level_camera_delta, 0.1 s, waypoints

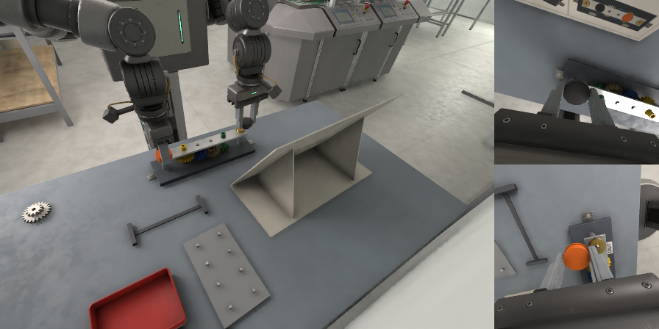R -192 443 461, 0 100 0, -52 0 86, 40. L 25 430 605, 0 100 0, -80 0 -60, 40. Base. Camera 1401, 5 71 70, 100 -6 0

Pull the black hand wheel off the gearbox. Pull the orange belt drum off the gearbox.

R488515478499501500490 L525506505500560500489 B501500501
